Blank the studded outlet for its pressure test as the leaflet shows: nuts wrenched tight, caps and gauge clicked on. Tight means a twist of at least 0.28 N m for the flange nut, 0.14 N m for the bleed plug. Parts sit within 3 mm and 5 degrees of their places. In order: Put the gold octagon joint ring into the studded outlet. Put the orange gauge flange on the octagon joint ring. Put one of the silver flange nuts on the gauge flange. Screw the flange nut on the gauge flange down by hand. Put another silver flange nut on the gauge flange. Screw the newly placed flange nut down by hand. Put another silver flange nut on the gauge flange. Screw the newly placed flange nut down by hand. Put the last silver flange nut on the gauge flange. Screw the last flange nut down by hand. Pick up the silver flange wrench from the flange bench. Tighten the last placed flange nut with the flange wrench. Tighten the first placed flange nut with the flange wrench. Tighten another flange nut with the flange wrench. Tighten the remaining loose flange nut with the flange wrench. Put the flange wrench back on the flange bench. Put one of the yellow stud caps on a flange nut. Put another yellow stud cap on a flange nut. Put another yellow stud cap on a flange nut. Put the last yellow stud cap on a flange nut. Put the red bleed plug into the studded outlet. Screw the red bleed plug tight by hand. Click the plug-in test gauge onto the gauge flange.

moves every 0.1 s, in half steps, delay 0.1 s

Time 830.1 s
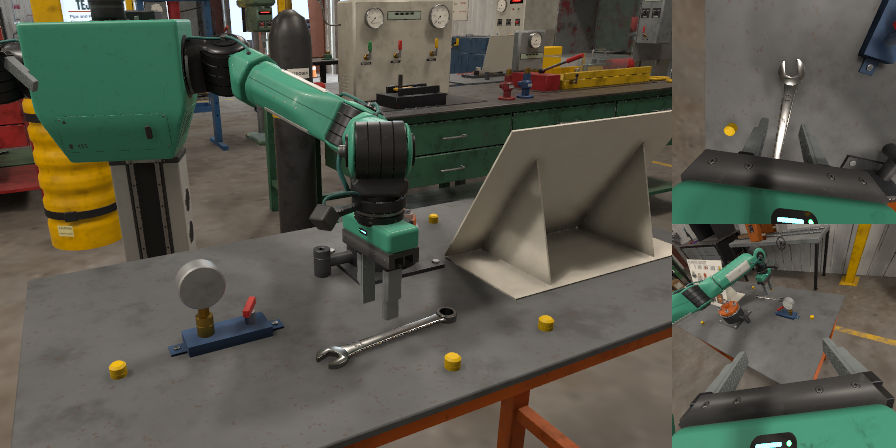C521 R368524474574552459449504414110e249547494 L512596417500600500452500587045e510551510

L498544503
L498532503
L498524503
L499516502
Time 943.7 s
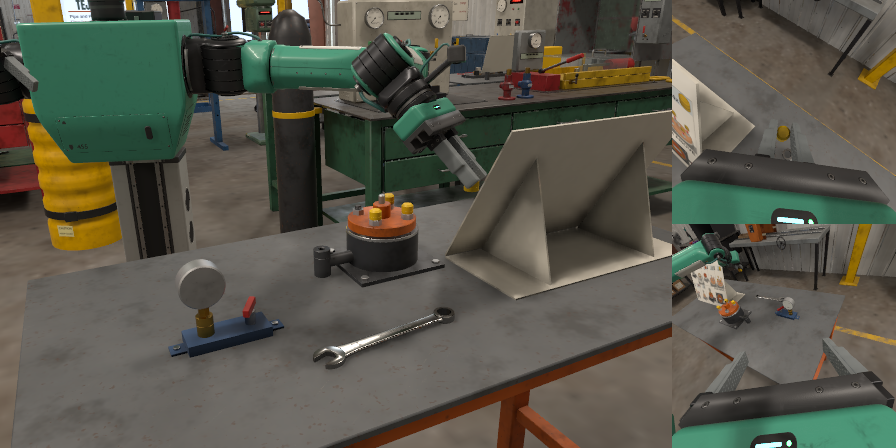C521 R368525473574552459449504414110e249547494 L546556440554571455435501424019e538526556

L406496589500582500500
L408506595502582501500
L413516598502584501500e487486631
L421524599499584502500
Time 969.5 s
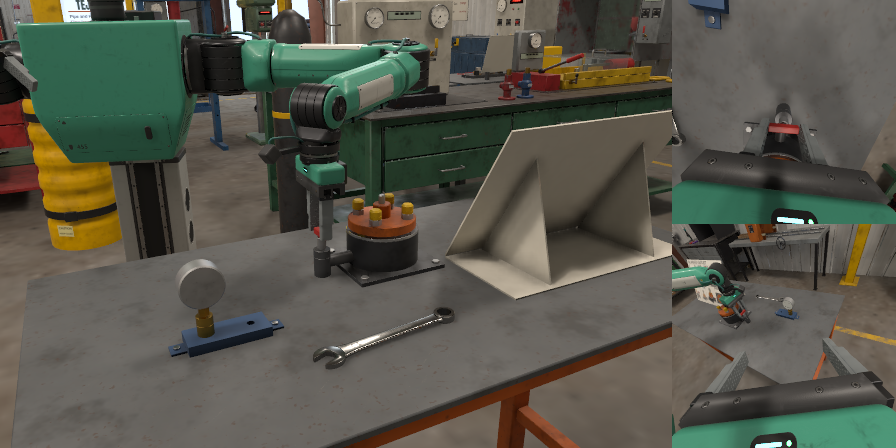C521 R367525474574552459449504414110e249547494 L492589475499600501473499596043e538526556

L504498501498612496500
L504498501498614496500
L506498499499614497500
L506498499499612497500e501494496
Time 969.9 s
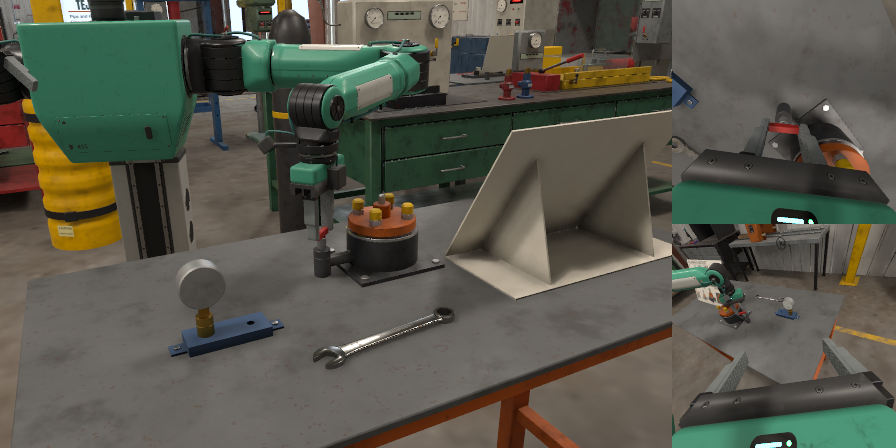C521 R367524474574552459449504414110e249547494 L492589475500600501545499589043e538526555

L506498499498612499500
L504498498499614497500
L504498498499608497500
L504498498498584499500
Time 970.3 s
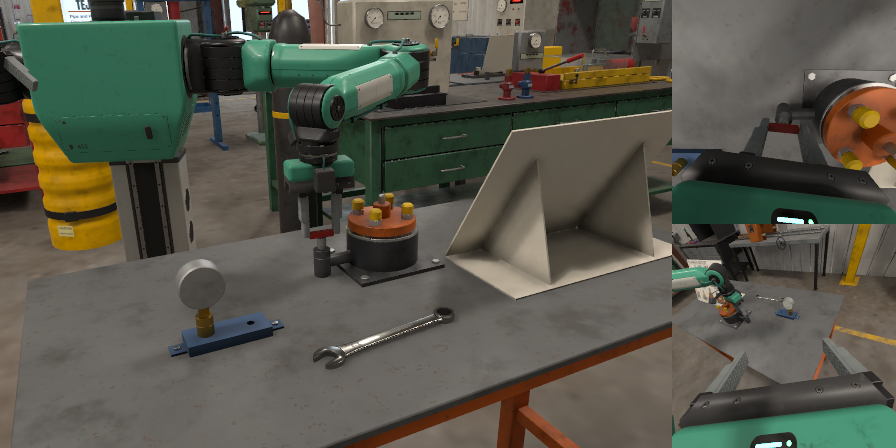C521 R367524474574552459449504414110e249547494 L492589475500600501599499516043e538526556

L502498497497558498511
L502498497497530498500
hold
hold
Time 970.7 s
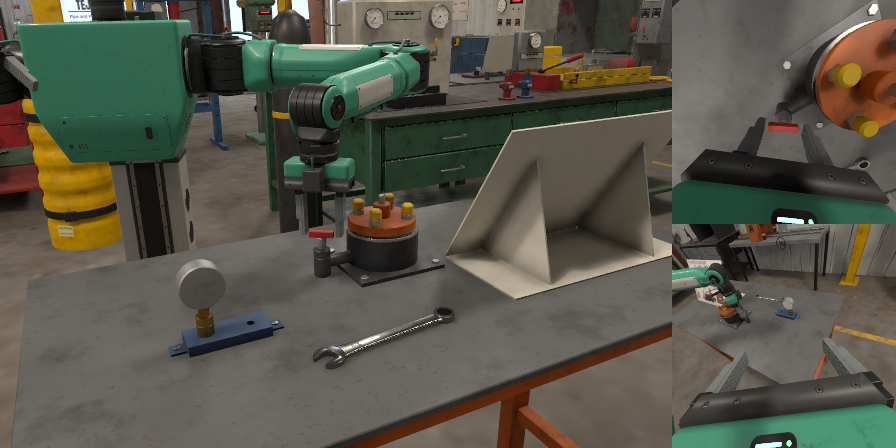C521 R368524474574552459449504414110e249547494 L492589475501600500596499472054e538526556

hold
L498496503500500500500
hold
hold
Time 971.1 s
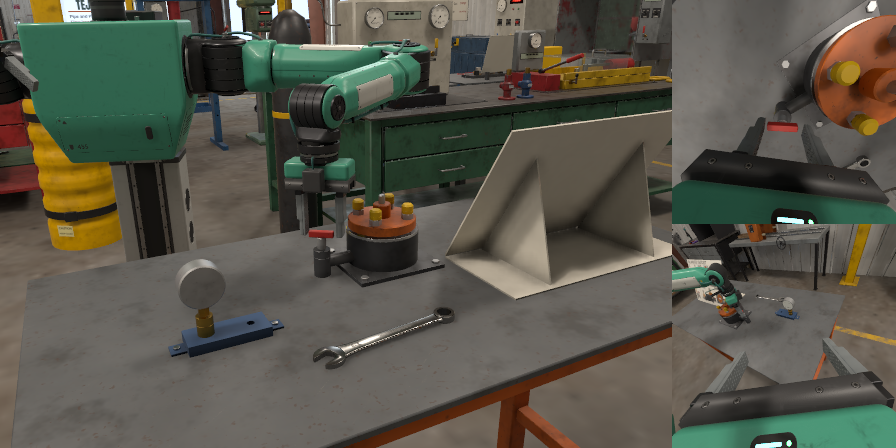C521 R368524474574552459449504414110e249547494 L492589474501600500595499470054e538526556

L499498502500462500500
L499498502500424500500
L499498502500402500500e500494493
L498498503500392500500
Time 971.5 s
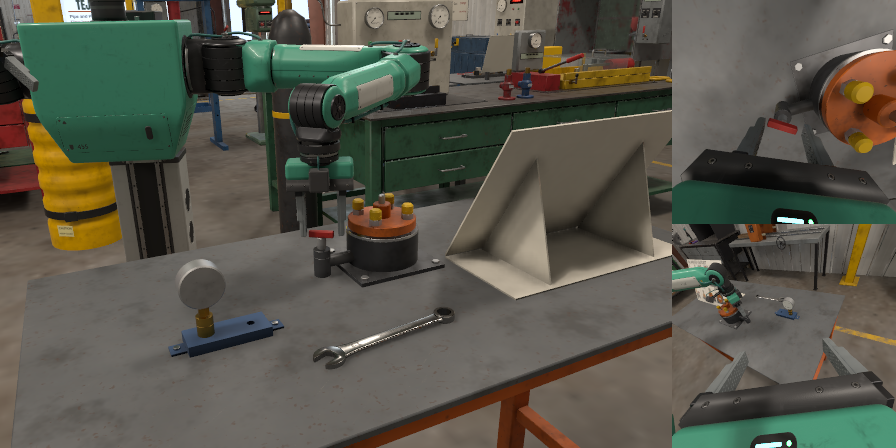C521 R368524474574552459449504414110e249547494 L493589474501600500600499506054e538526556

L497498501499388502500
L499498502499386502500
L499498502499386502500
L498498503500386500500
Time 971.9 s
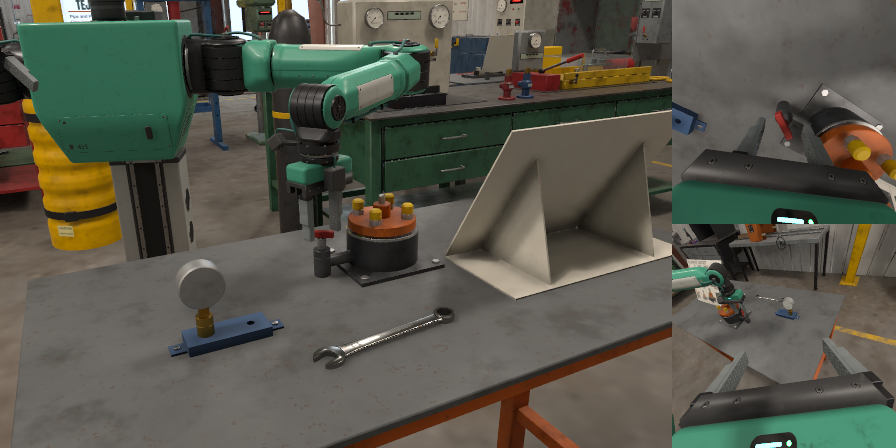C521 R368524474574552459449504414110e249547494 L493589474500600501563499578054e538526555

L498498503500388500500
L499498502499388502500e499496494
L499498502499386502500
L499498502499386502500
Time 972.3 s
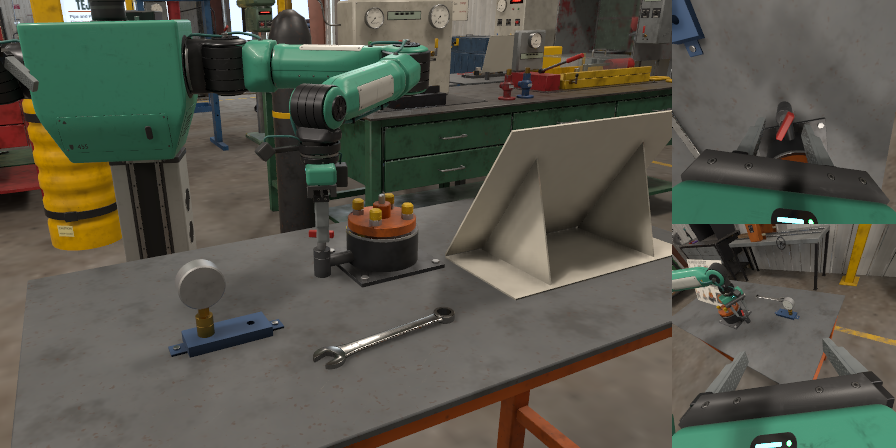C521 R368524474574552459449504414110e249547494 L492589475500600501495499600054e538526556

L498498503500386500500
L499496502500386500500
L499498502499388502500e499498497
L499498502499388502500
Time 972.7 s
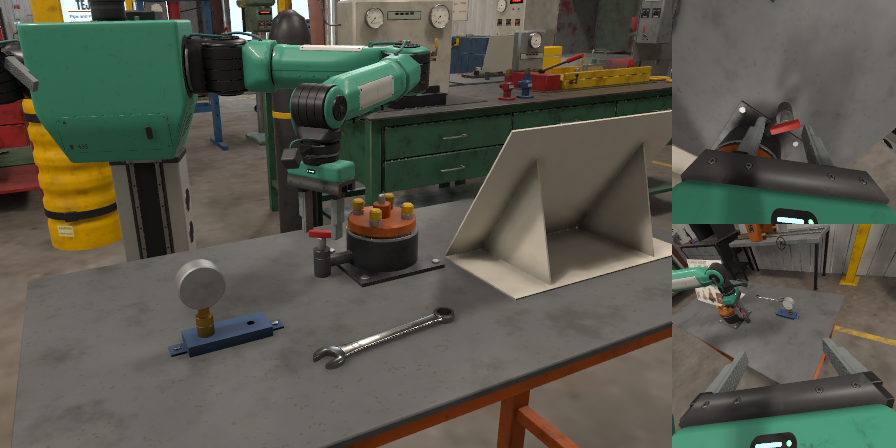C521 R368524474574552459449504414110e249547494 L492589475499600501416499554054e538527556

L499498502500386500500
L499498502500386500500
L497498501500386500500
L497498501499386502500e501496498
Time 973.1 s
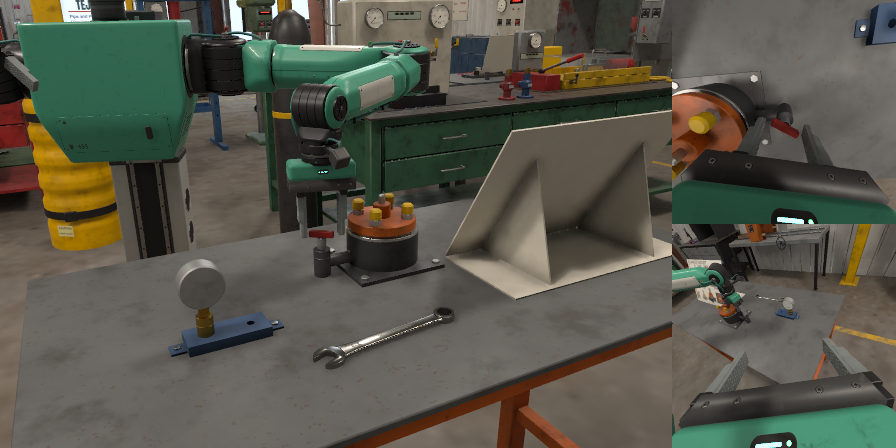C521 R368524474574552459449504414110e249547494 L492589474499600500404499473054e538527556

L499498502499388502500
L499496502500392500500
L498498503500416500500
L498498503500444500460
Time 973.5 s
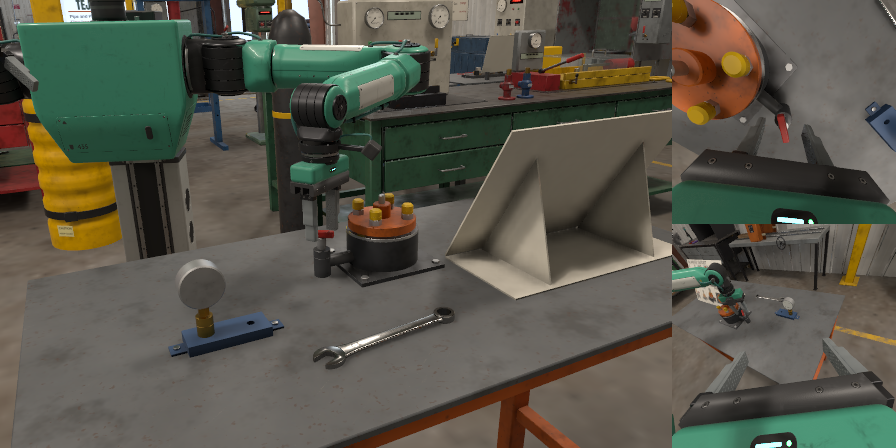C521 R368524474574552459449504414110e249547494 L492589474500600499446499416054e538526556

L499498502500472500460
L499498502500490500460
hold
L499498502500506500460
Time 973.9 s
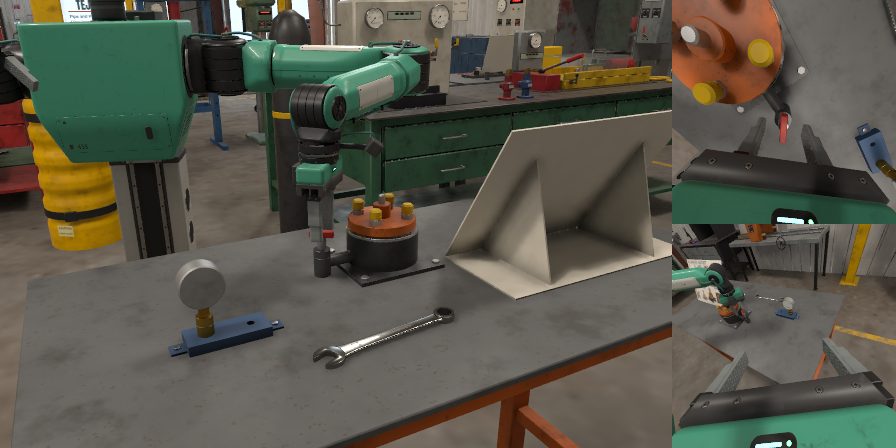C521 R368524474574552459449504414110e249547494 L492589474500600499470499405052e538527556

L499498502500536500470
L497496501498572499500
L499498502498594499500e501492498
L499498502498604499500
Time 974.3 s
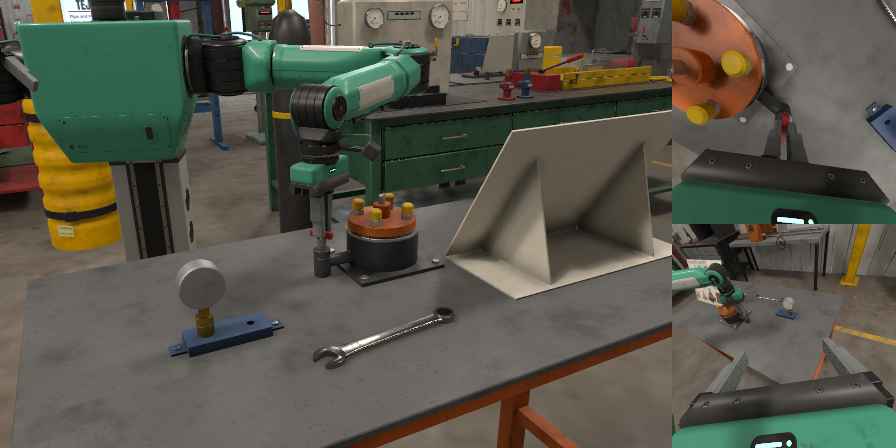C521 R368524474574552459449504414110e249547494 L492589474500600499446499416009e538527556

L499498502499610497500
L501498503499612497500
L501498503498610499500
L501498503498610499500
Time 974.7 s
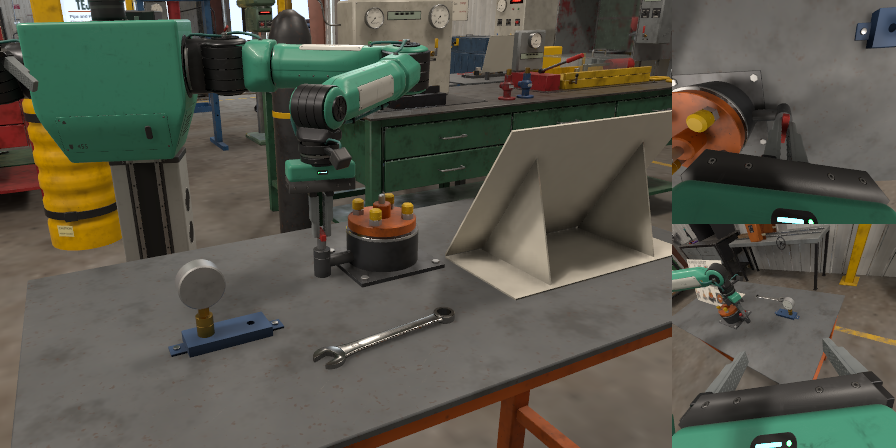C521 R368525473574552459449504414110e249547494 L492589474499600500401499490009e538526556

L502498504499610497500
L502498504499610497500
L502498504499610497500e501494496
L503498502499610497500
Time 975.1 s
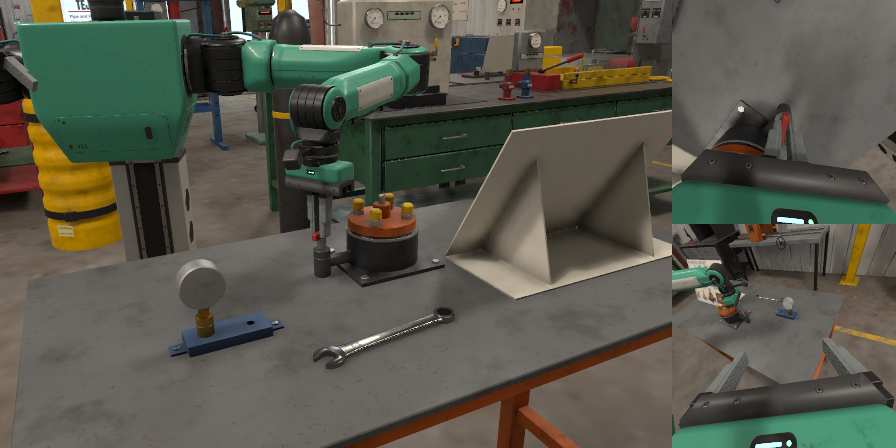C521 R367525474574552459449504414110e249547494 L492589474499600500425499566009e538527556

L505498503499610497500
L505498503499610497500
L506498502499610497500
L506498502499610497500
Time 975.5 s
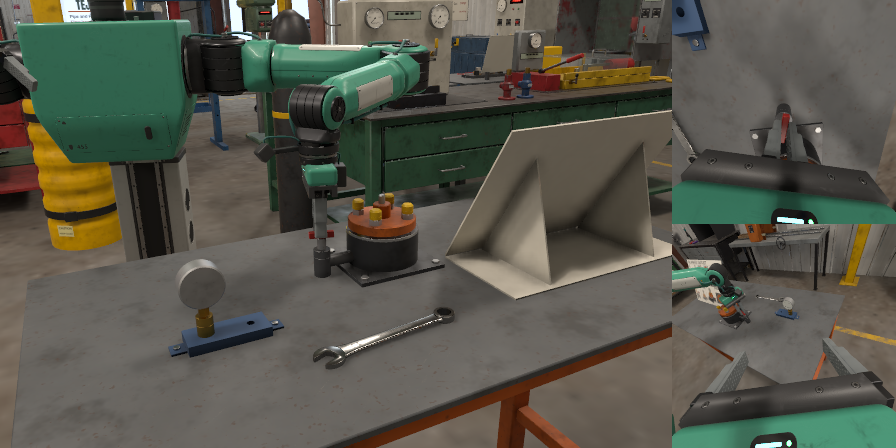C521 R367524474574552459449504414110e249547494 L491589475499600501496499600009e538526556

L507498500499610497500e501494496
L506498499498610496500
L506498499498610496500
L506498499498610496500
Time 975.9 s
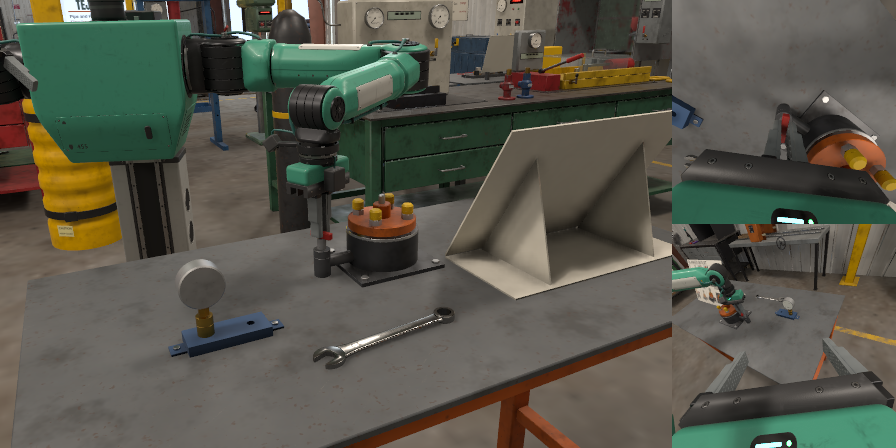C521 R367524474574552459449504414110e249547494 L492589475500600501563499578009e538526555

L506498499498610496500
L504498498498604496500
L504498498497582498500
L502498497497556498540e501494498
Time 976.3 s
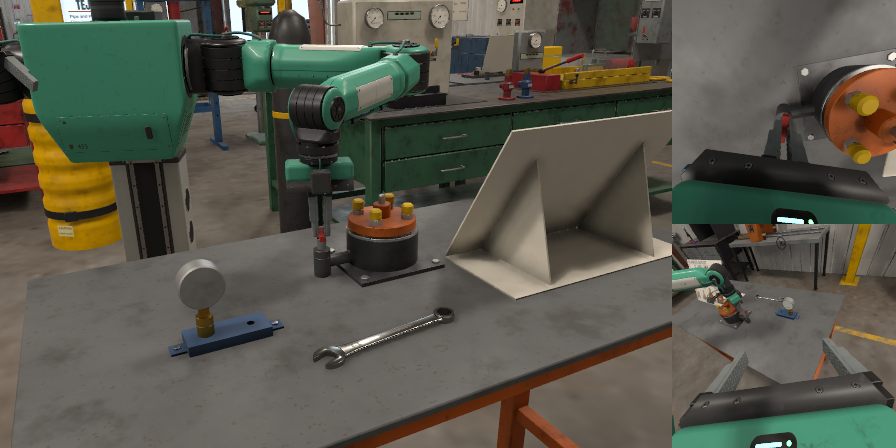C521 R368524474574552459449504414110e249547494 L492589475500600501600500501009e538526555

L502496497497528498540
L501498498497510498535
hold
hold
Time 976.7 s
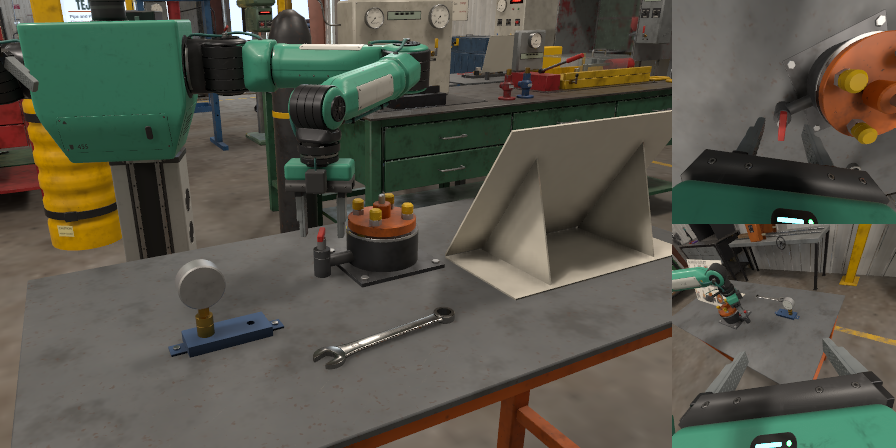C521 R368525473574552459449504414110e249547494 L493590474501600500598499482055e538526555

hold
hold
L499498502500460500500
L498496503500420500500
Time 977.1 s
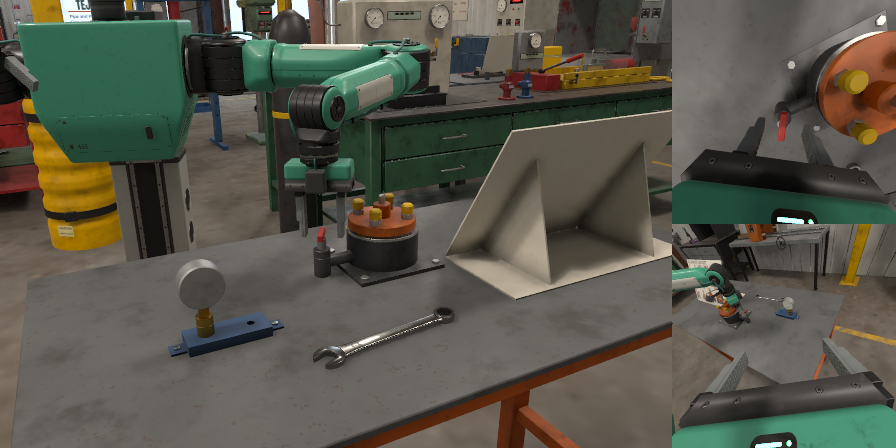C521 R368524474574552459449504414110e249547494 L493590474501600500599499485055e538526556

L498498503499398502500
L499498502499388502500
L499498502499384502500e498496492
L497498501499382502500
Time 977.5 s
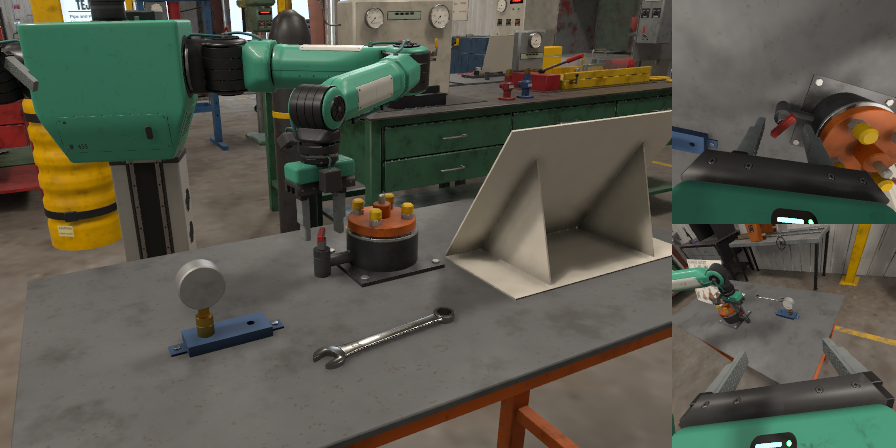C521 R368524474574552459449504414110e249547494 L493589475501600500587499550055e538526556

L497496501499382502500
L498498503501382503500
L499498502499382502500
L499498502500384500500
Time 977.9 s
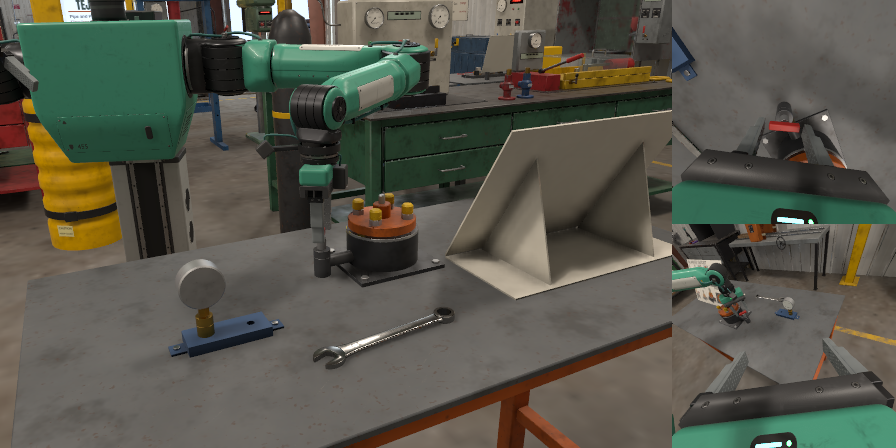C521 R368524474574552459449504414110e249547494 L492589475500600501507499600055e538526556

L498498503500382500500e501494496
L499498502499382502500
L499496502499384502500
L499498502500388500500
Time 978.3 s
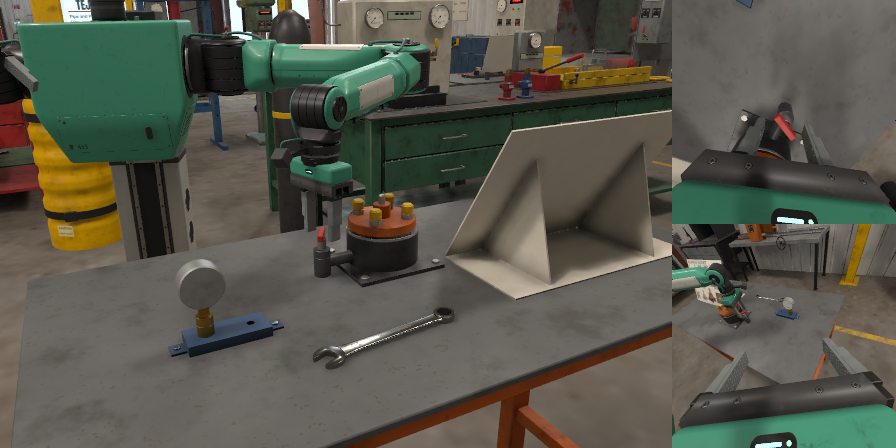C521 R368525474574552459449504414110e249547494 L492589474499600500428499570055e538526556

L499498502500412500500
L499498502499442502460
L499498502500470500460
L499498502500490500460
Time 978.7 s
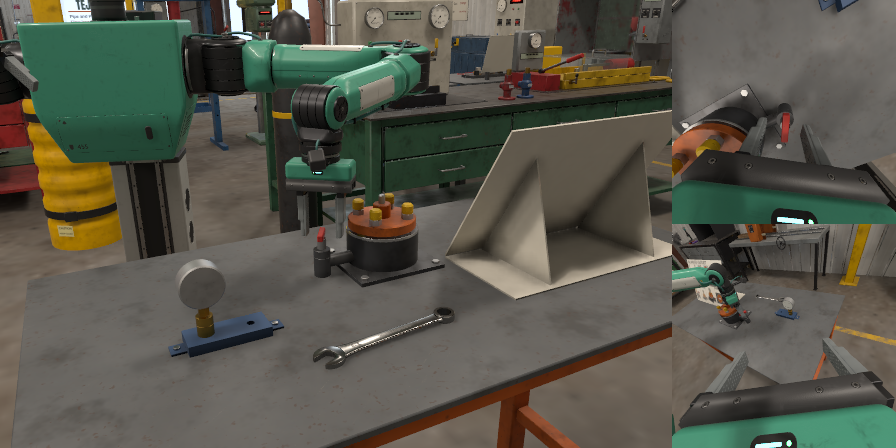C521 R368524474574552459449504414110e249547494 L492589475499600500402499520040e538526556

L497498501500498500471
L502498501498504499500
L502498501498532499500
L502498501499560497500
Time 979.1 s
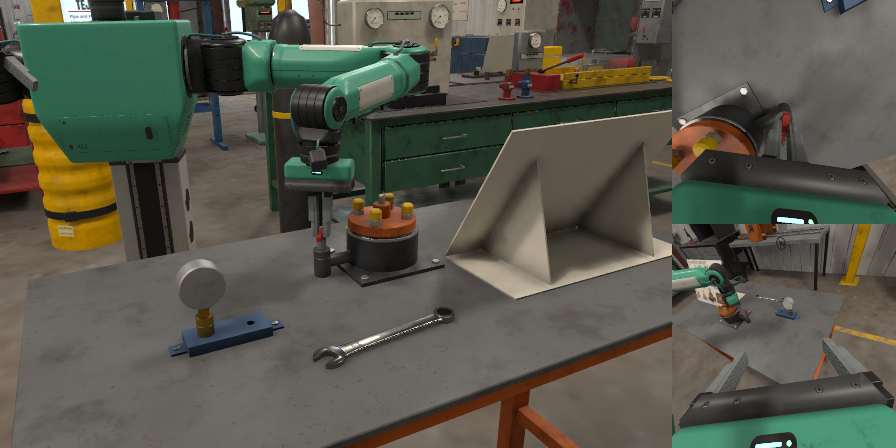C521 R367524474574552459449504414110e249547494 L492589475499600500402499521009e538527556

L502498501498560499500
L502498501498546499500
L502498501500526500500
hold
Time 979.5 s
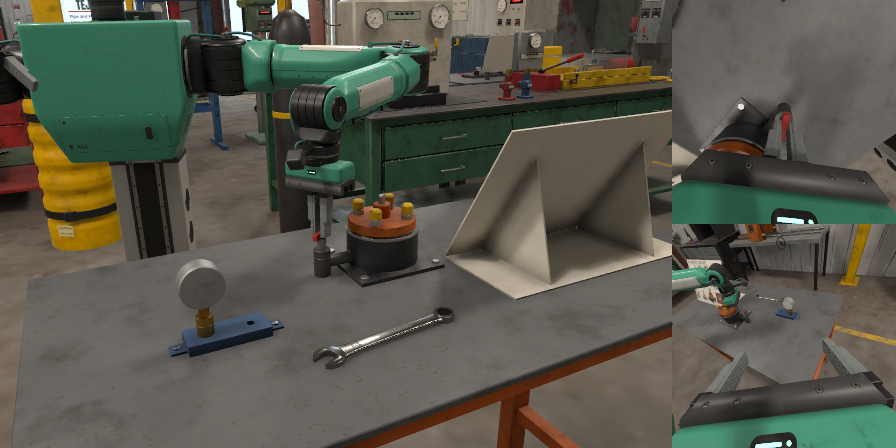C521 R367524474574552459449504414110e249547494 L492589475499600500417499556009e538527556

hold
L502498501498508499500
L502498501498516499500
L502498501500520500500e498494492
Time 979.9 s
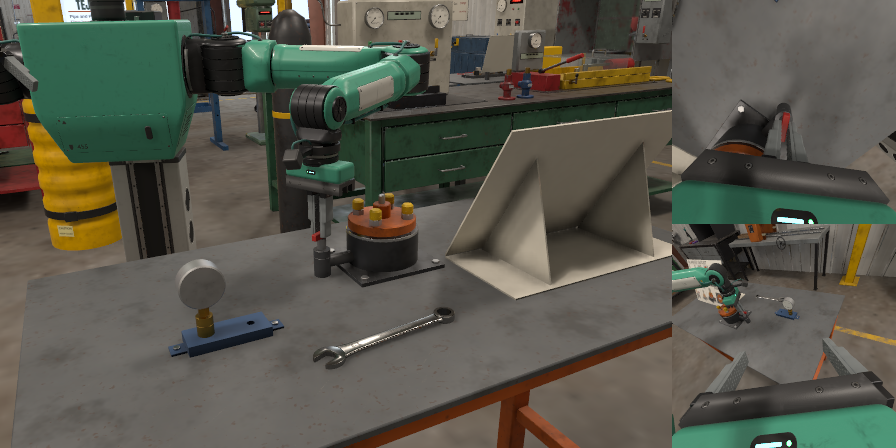C521 R367524474574552459449504414110e249547494 L492589475499600500420499560009e538527556

L502498501499522497500
L502498501498524499500
L502498501500524500500
L502498501501524498500
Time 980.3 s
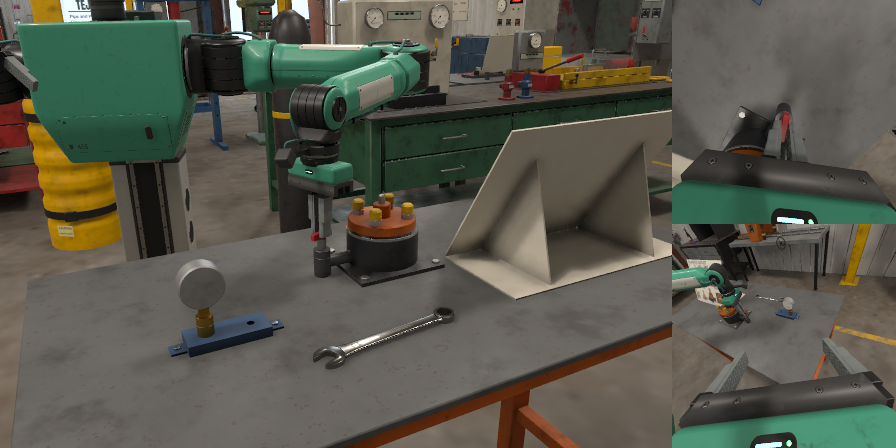C521 R368524474574552459449504414110e249547494 L492589475499600500430499572009e538526556

L502498501498524499500
L502498501498524499500
L503498502501522498500
L502498501501518498500
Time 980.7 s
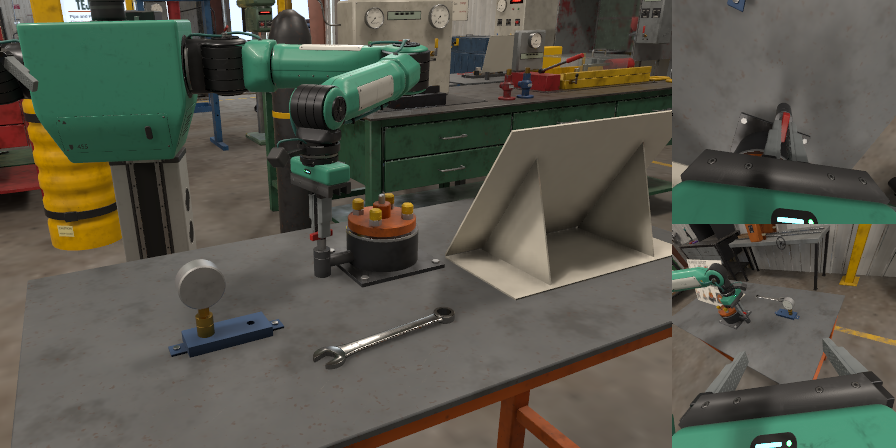C521 R367524474574552459449504414110e249547494 L492589475499600501442499582009e538526556

L502498501498512499500
L502498501498510499500
L502498501501510498500
L502498501501510498500
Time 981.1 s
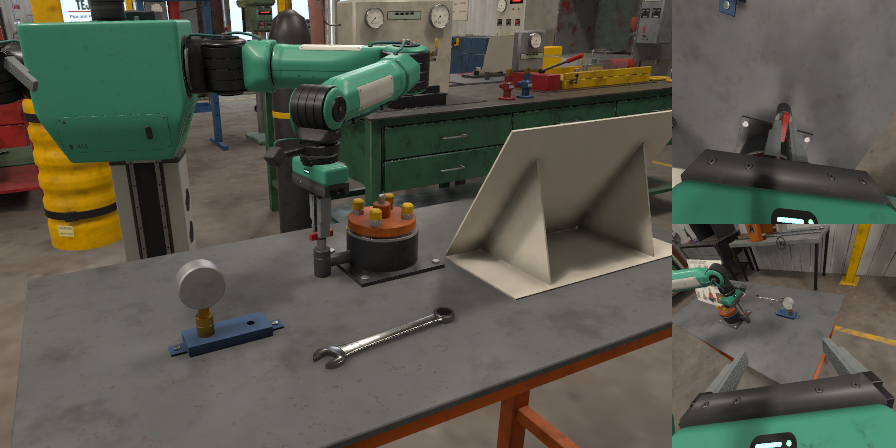C521 R368524474574552459449504414110e249547494 L492589475499600501449499586009e538526556

L502498501498510499500
L502498501498510499500
L503498502501510498500
L502498501501510498500
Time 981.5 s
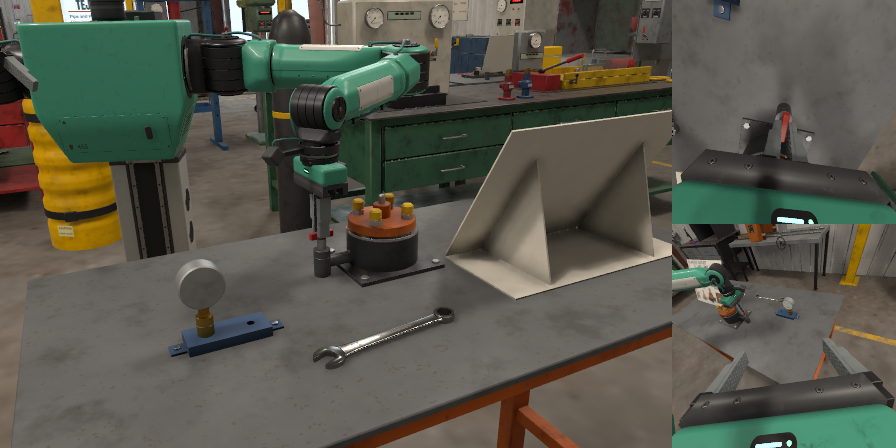C521 R367524474574552459449504414110e249547494 L492589475499600501454499589009e538526556

L502498501499510497500
L502498501498510499500
L503498502501510498500
L503498502501508498500
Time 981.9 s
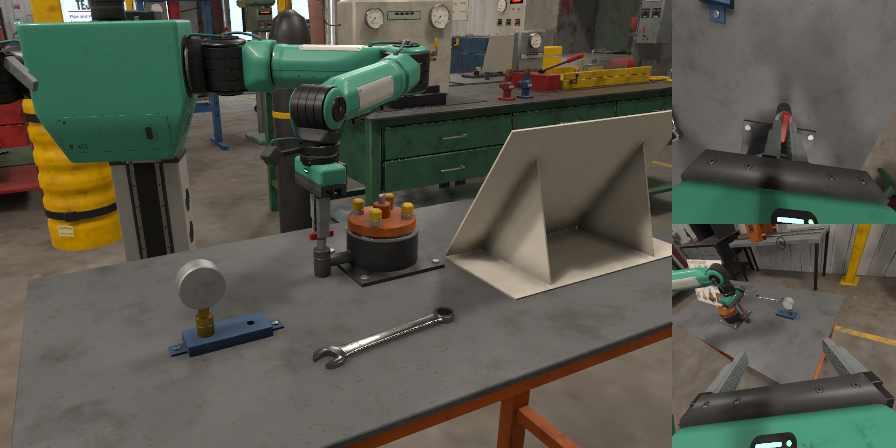C521 R368524474574552459449504414110e249547494 L492589475499600501458499591009e538526556

L499498502500500500500
hold
hold
hold
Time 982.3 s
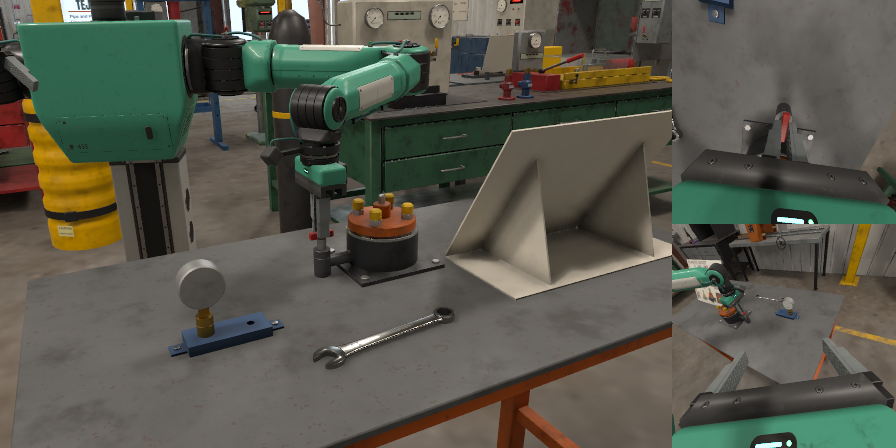C521 R368524474574552459449504414110e249547494 L492589475499600501458499591009e538526556

hold
L499498502500500500517
hold
hold
hold
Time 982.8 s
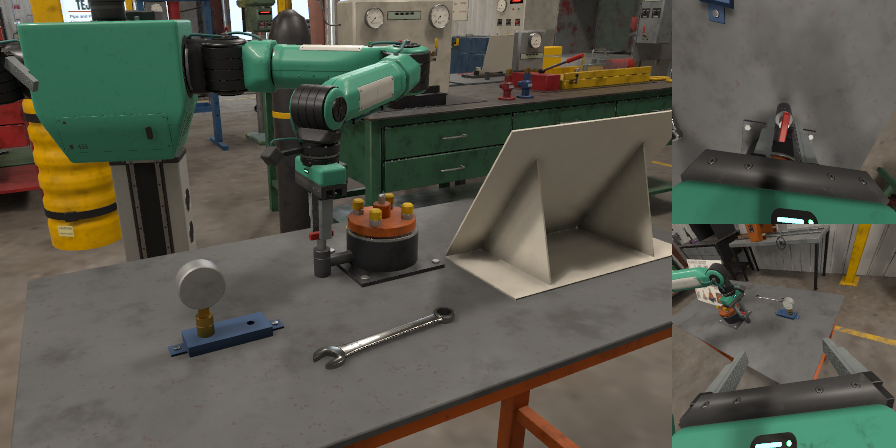C521 R368524474574552459449504414110e249547494 L492589475499600501458499591026e538526556

L499494502
L499476502
L496458499499500502500
L485450483494500508500
L471450461489500519524
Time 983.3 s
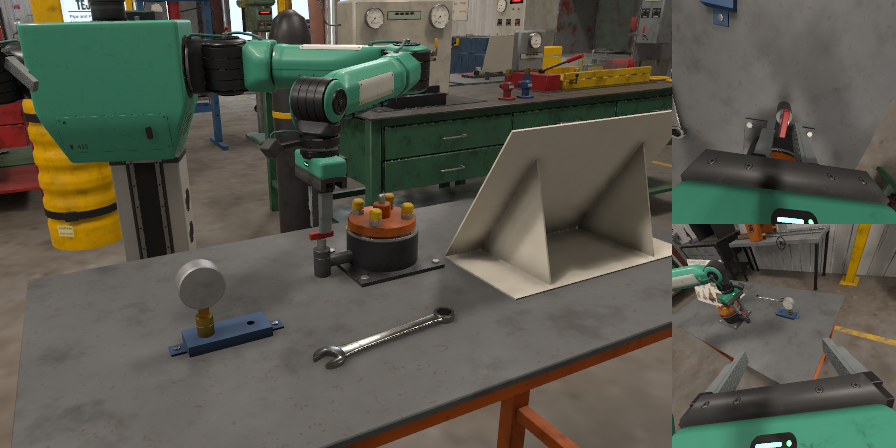C521 R368524474574552459449504414110e249547494 L492586474499600501458499591026e538526556

L452464432483500532500
L436478409478502543500
L429484397474500550500
L429482394474500553500
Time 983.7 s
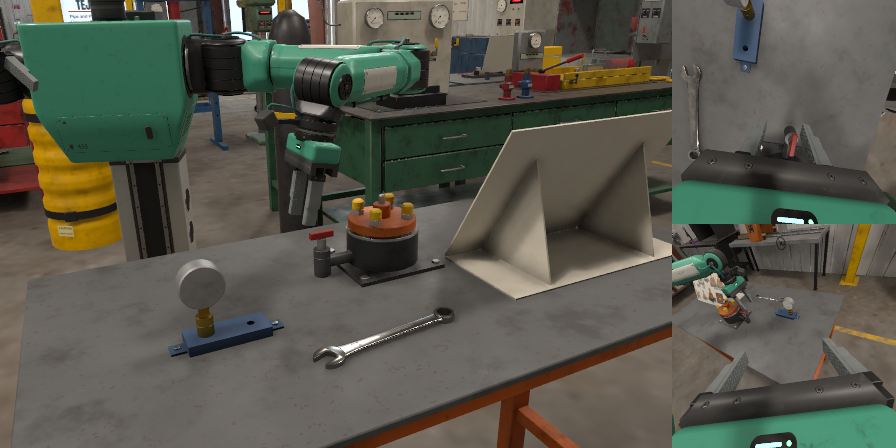C521 R368524474574552459449504414110e249547494 L482578461477597490459500591050e536526550

L429480394474500553500e480520443
L429478397475500551500
L435478406476500547500
L444482419479500542500
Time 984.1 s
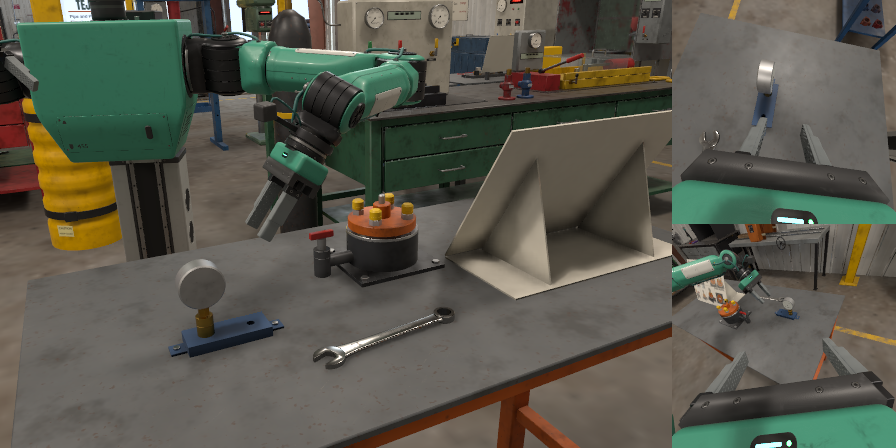C521 R368524474574552459449504414110e249547494 L467574438443578475459499591050e532530539

L459486439483498532500
L474490461488498521500
L485494483493500510500
hold
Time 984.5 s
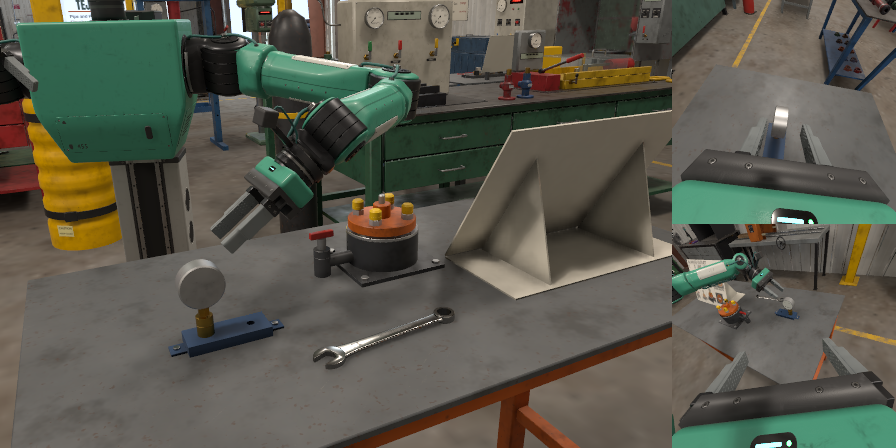C521 R368525473574552459449504414110e249547494 L458571424426559467458500591050e528537531

hold
hold
L488516497
L478534490499500502500
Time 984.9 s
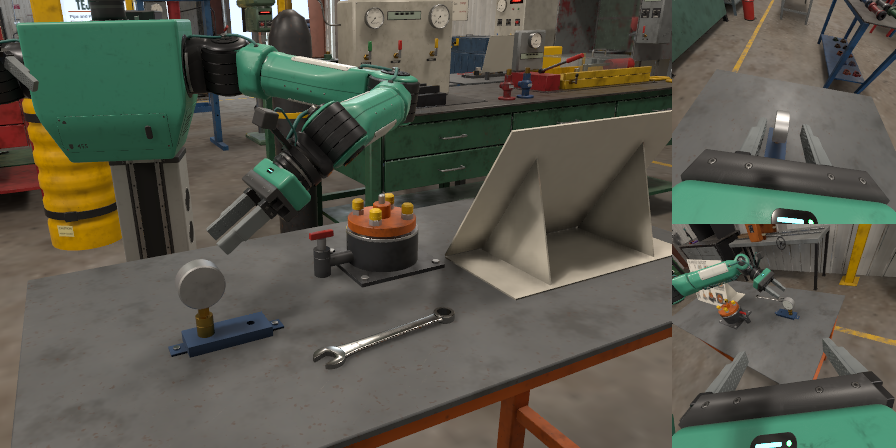C521 R368524474574552459449504414110e249547494 L458571423426558466459500591050e528538531

L470546487
L470550487500498500500
L473542489
L482532495
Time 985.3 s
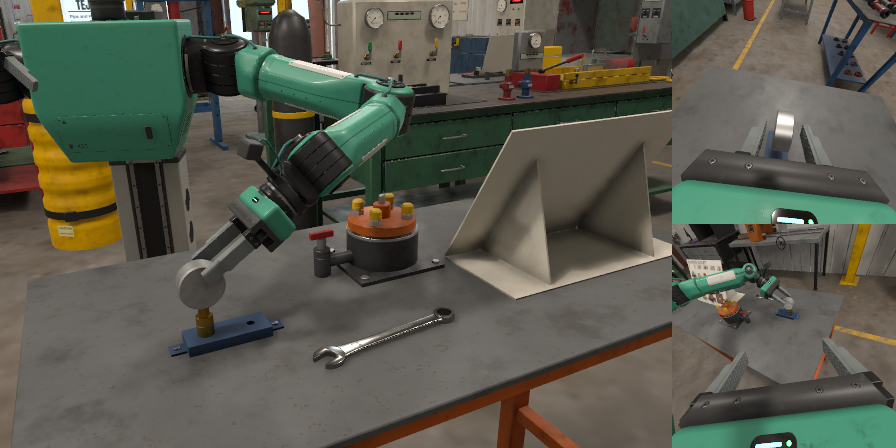C521 R368525473574552459449504414110e249547494 L451582420425557466458500591050e525542527

L486522496
L488520497
L491512499
hold
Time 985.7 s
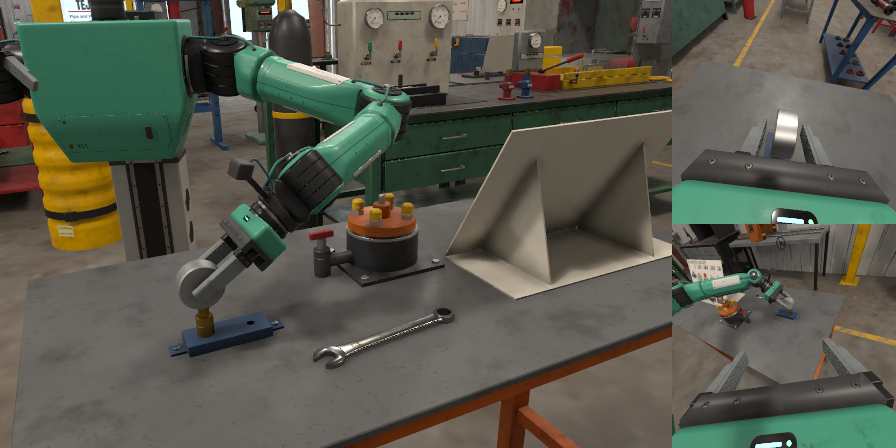C521 R368524474574552459449504414110e249547494 L449587419425557466458500591050e523545525

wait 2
L499498502500500500460
L499498502500500500460
L499498502500500500460
L499498502500500500472
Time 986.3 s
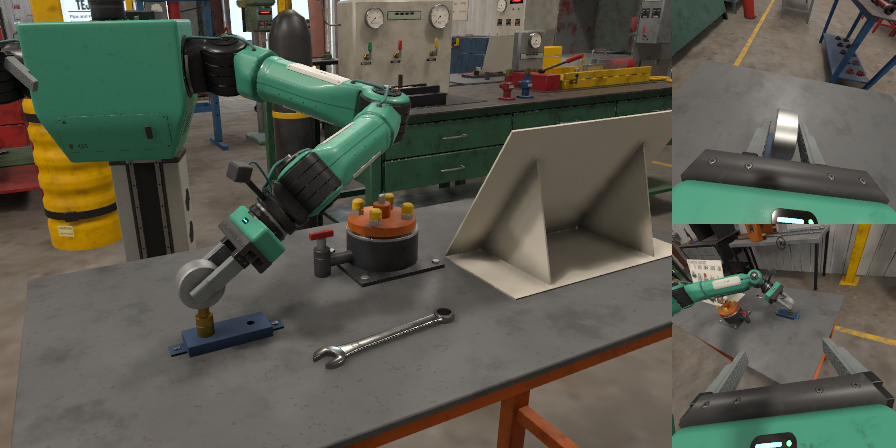C521 R368524474574552459449504414110e249547494 L449587419425557466458500591028e523546525

hold
hold
L499486502
L499466502e502482497
L501444503e506474499
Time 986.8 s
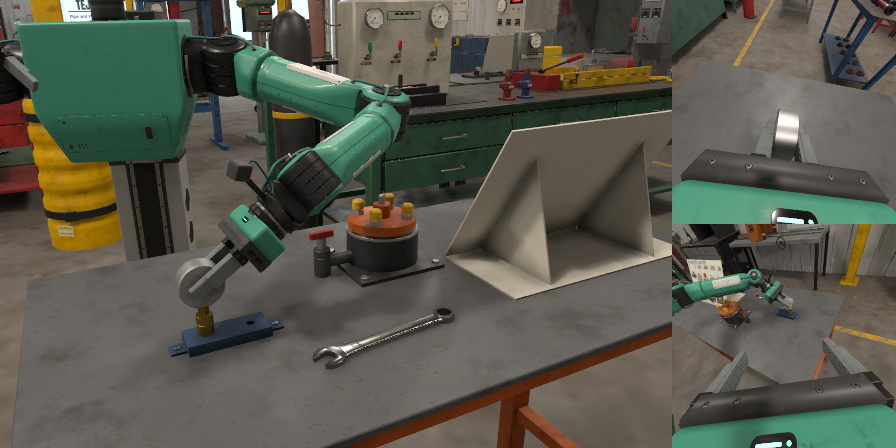C521 R368525474574552459449504414110e249547494 L449587419425557466458500591026e523545525

L503434507e506474499
L505424511e508470503
L507412514
L512406522
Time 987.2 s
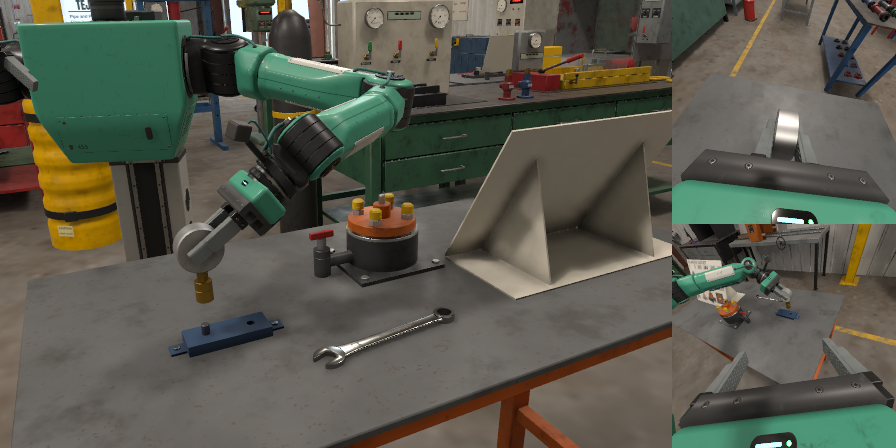C521 R368524474574552459449504414110e249547494 L449574419426557466458500591026e525539525

L522408532
L534420547
L547440563
L555458573
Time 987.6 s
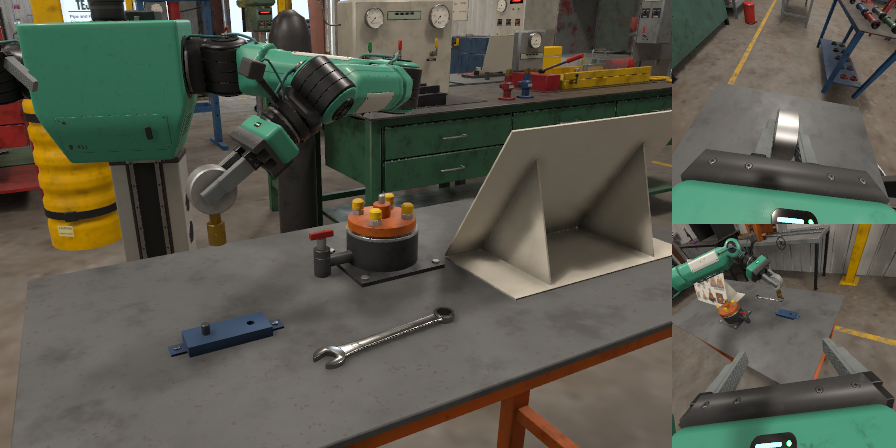C521 R368525473574552459449504414110e249547494 L455554427426557465458500591026e529532532

L558472578
L558480578
L560486579
L559490581
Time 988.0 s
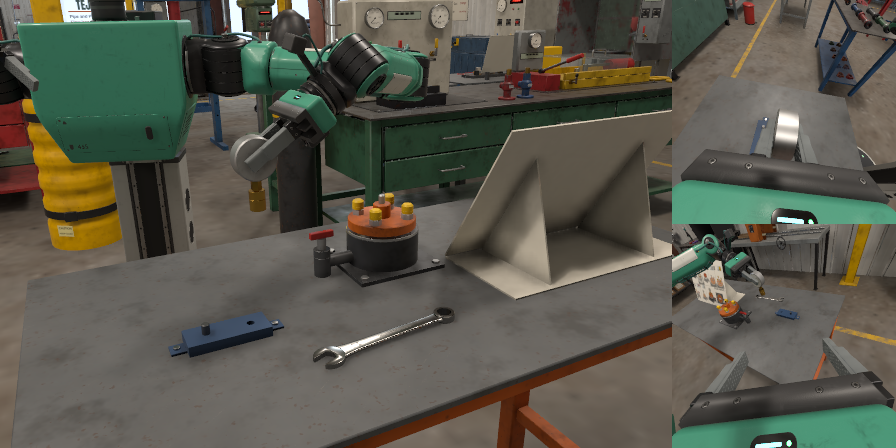C521 R368524474574552459449504414110e249547494 L468549443426557465458500591026e536529549

L559492581
L562496580
L562498580
L561498582
